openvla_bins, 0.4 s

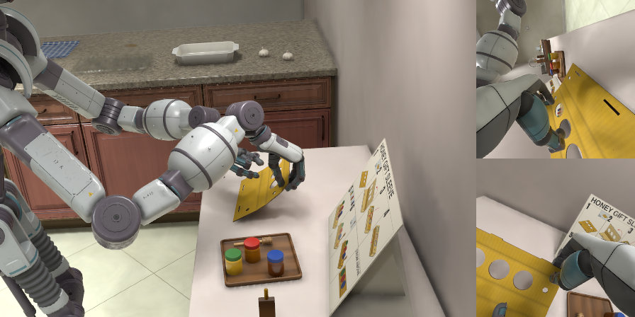R 137 68 1675, 1 84 55, 99 7 -12, 0, tips 22 48 153, 30 68 155, 5 68 154. L 59 31 1799, 90 43 0, 20 -42 89, 42, tips 21 -16 147, 21 -102 150, 9 -55 92. Camera 1815, -7 -89 -45

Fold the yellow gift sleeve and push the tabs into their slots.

149 155 141 120 148 78 0 128 128 128 128 127 128 128 128 128 125 140 151 132 110 141 121 128 134 129 128 123 128 128 128 128
